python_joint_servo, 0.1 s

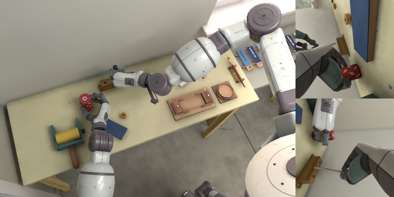R joints 122 35 -122 115 0 -52 53, 792 -27 172, 79 -23 -56, 41 89 21, 0, tips 22 45 152, 25 68 154, 9 56 79. L joints 49 43 -42 111 22 -32 -46, 785 145 57, 90 16 -42, -17 99 0, 44, tips 21 -25 153, 30 -87 154, 5 -91 154. Torso joints 484. Base. Camera 312 326 1237, 24 -32 -91, -66 -74 8
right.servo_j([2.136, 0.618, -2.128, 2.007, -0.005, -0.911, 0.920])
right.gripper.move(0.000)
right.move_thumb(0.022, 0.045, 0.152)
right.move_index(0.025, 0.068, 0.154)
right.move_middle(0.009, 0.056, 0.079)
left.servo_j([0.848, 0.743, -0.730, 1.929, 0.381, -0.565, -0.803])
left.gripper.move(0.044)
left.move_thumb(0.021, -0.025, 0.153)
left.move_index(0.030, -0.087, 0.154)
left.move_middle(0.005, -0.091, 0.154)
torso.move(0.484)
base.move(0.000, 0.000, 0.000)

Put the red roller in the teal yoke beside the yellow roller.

right.servo_j([2.134, 0.625, -2.132, 2.008, -0.028, -0.905, 0.914])
right.move_thumb(0.023, 0.050, 0.151)
right.move_index(0.026, 0.062, 0.152)
right.move_middle(0.009, 0.055, 0.079)
left.gripper.move(0.029)
left.move_thumb(0.022, -0.042, 0.150)
left.move_index(0.030, -0.076, 0.152)
left.move_middle(0.006, -0.083, 0.152)
